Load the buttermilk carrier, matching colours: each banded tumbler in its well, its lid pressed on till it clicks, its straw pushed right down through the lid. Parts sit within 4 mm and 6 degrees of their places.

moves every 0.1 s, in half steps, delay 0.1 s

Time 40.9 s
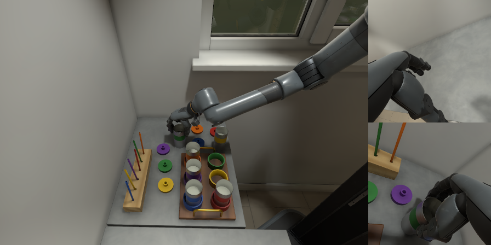C543 R493648393500600501410500543047t517514624i526577624m506578624r487540564e602576388 L568595242500600500587500549096t517513622i529394623m506393625r482393621e670586248

Rr500500497
Rr500500497
Rr500500497
R500502500
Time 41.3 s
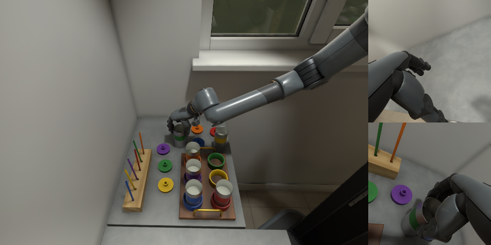C543 R493648393500600501410500543047t517513624i526576625m506577625r487540560e602576388 L568595242500600500587500549096t517513622i529394623m506393625r482393621e670586248

R500500500i500495499m500494499r500501498
R503490500
R507478498
R521460494r500501499
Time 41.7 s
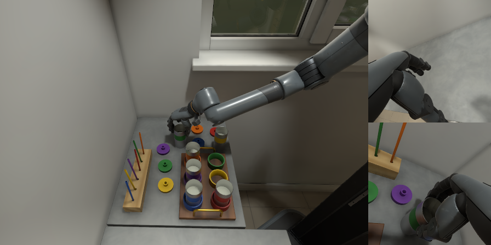C543 R493647393500600500410500543047t517513624i526576625m506577625r487541558e602576389 L568595242501600500587500549096t517513622i529394623m506393625r482393621e670586248

R537448486
R555436477
R567428469r500501499e567486519
R570432459e567486513
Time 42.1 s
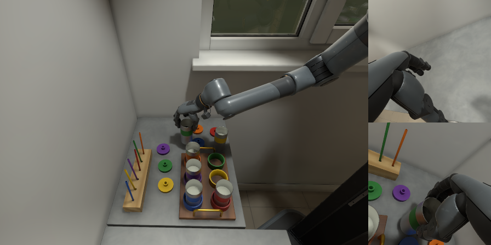C543 R502635389500600501410499543047t517513624i526576625m506577625r487542557e611575392 L568595242501600500587500549096t517513622i529394623m506393625r482393621e670586248

R572440450500500500500e564488503
R567446443e558492496
R562456442e549494491
R556482440e541498484
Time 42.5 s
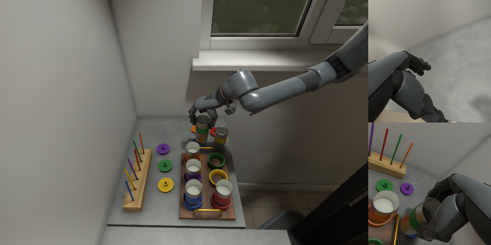C543 R517622379499600501410499544047t517513624i526576625m506577625r486543557e625572393 L568595242501600500587500549096t517513622i529394623m506393625r482393621e670585248

R551512441
R543538444
R535552451
R525548463
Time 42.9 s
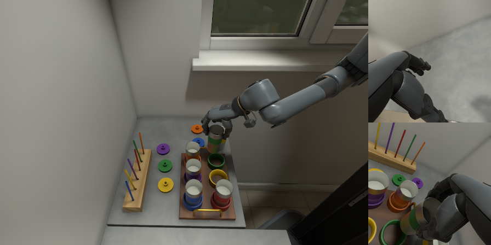C543 R528626366499600501410499544047t517513624i526576625m506577625r486543557e634573388 L568595242501600500587500549096t517513622i529394623m506393625r482393621e670585248

R513536477
R506518489
hold
hold
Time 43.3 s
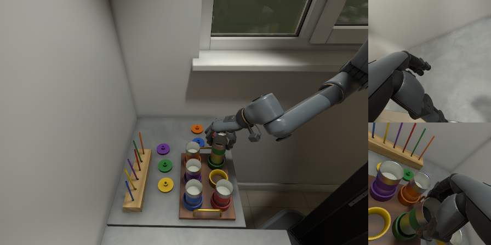C543 R530633362499600501410499543047t517513624i526576625m506577625r486543557e636574384 L568595242501600500587500549096t517513622i529394623m506393625r482393621e670585248

Rt500512498
hold
hold
hold
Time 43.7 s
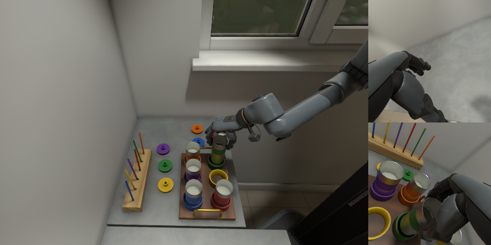C543 R530633362499600501410499543047t516513623i526576625m506577625r486543557e636574384 L568595242501600500587500549096t517513622i529394623m506393625r482393621e670585248

R498512499501500498500
R498528499503500500500
R498536499e491504498
R498538499
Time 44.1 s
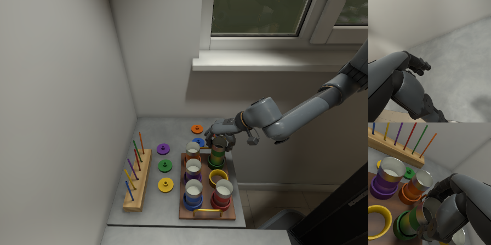C543 R530637362500600502410499544047t516513623i526576625m506577625r486543557e636575383 L568595242500600500587500549096t517513622i529394623m506393625r482393621e670585248

R500530500
R501520498
R501508498
hold
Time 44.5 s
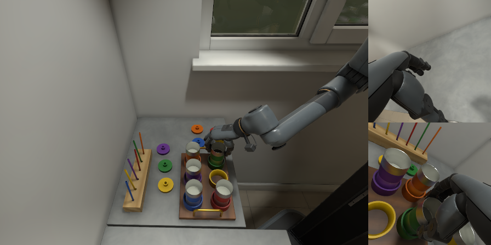C543 R530643362500600502410499543047t516513623i526576625m506577625r486543557e634575383 L568595242501600500587500549096t517513622i529394623m506393625r482393621e670585248

hold
hold
Rt501506500i500497500m500497500
Rt500501500i500500501m500499500
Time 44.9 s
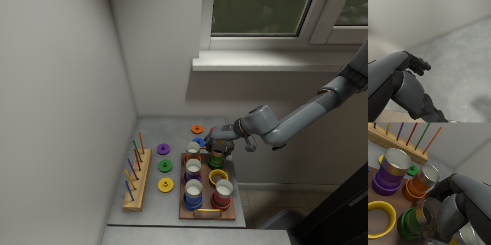C543 R530643362500600502410499543047t516513623i526576625m506577625r486543557e634575383 L568595242500600500587500549096t517513622i529394623m506393625r482393621e670585248

R502498501t500499500i500501500m500501500
Rt500499500i500502500m500502500
R499498502t500498500i500502500m500503500
R500494500t500497500i500503500m500503500
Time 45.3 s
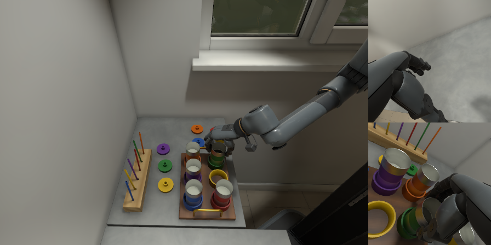C543 R530643362500600502410499543051t516511623i526578625m506579625r486543557e635575383 L568595242500600500587500549096t517513622i529394623m506393625r482393621e670585248

R500480500t500492500i501509500m500509500r500499504
R500468500t501490500i501511500m500510500r500498506
R503464503t501494500r500497507
R508466509t501499500m500504499r500499505
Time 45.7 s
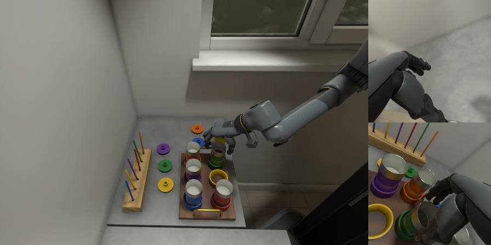C543 R530638362499600502410499543068t516503623i527587625m506588625r487541561e635575383 L568595242500600500587500549096t517513622i529394623m506393625r482393621e670585248

R518468525r500500504
R529470544
R530482561r500500502e536462535
R527500571
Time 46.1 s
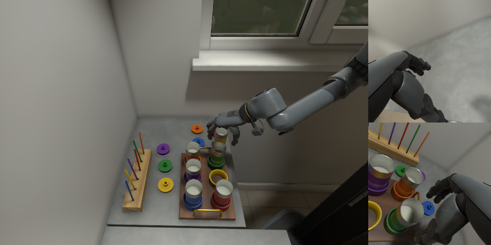C543 R535631369500600502410499543070t517503623i527590625m506590624r487540566e640571386 L568595242501600500587500549096t517513622i529394623m506393625r482393621e670585248

R518518579498500499500
R510530580
R503528562
R501518540
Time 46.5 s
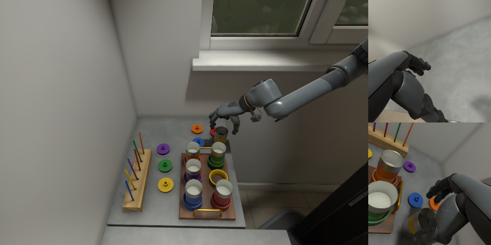C543 R538635386500600501410500543070t517503623i527590625m506590624r487540567e645564393 L568595242500600500587500549096t517513622i529394623m506393625r482393621e671585248

R502508520
hold
hold
R498500499499500502500
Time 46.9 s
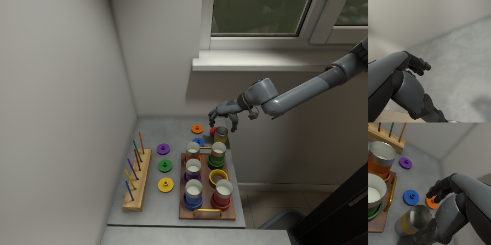C543 R538637389500600501410500543070t517503623i527590625m506590624r487540567e645563394 L568595242500600500587500549096t517513622i529394623m506393625r482393621e671585248

hold
hold
R501512498t500504500m500497500
R501526498t500509500i499494499m500491500
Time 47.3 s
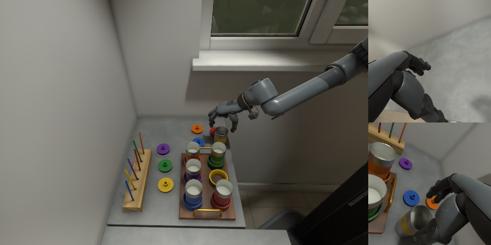C543 R538637389499600500410499543070t517503623i527590625m506590624r487540567e645563394 L568595242501600500587500549096t517513622i529394623m506393625r482393621e671585248

R500536497t500513500i499491499m500488500
R500540500t500512500i499490499m500488500
R500538500t500510500i499489500m500490500e491512492
R500530500t500501500i500500501m500501500
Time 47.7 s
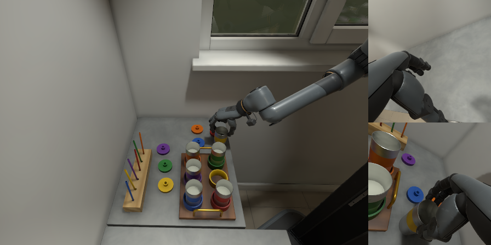C543 R538645389500600500410500544049t517514624i527580624m506579624r487540567e644566391 L568595242500600500587500549096t517513622i529394623m506393625r482393621e671585248

R500518500t501505499i500500501m500499499r500500498
Rt501510499i500499500m500498499r500500497
Ri500497499m500496499
Rt501511499i499493499m500493499r500500497
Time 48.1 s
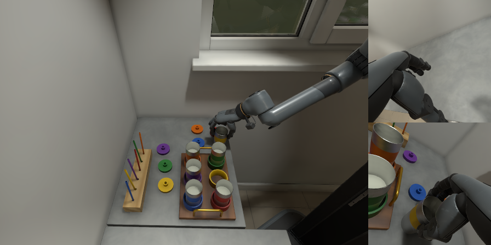C543 R538648389500600500410499543048t517515623i527580625m506580624r487540564e643567391 L568595242500600500587500549096t517513622i529394623m506393625r482393621e670586248

Rt501511499m500492499r500500497
hold
R501498498r500500497
R503490497
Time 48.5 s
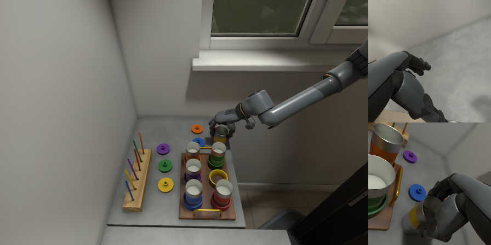C543 R538648389500600500410499543047t517515624i526579625m506579624r487540561e643567391 L568595242500600500587500549096t517513622i529394623m506393625r482393621e670586248

R506478492
R515464479m500494499r500501498
R528454463
R537444445
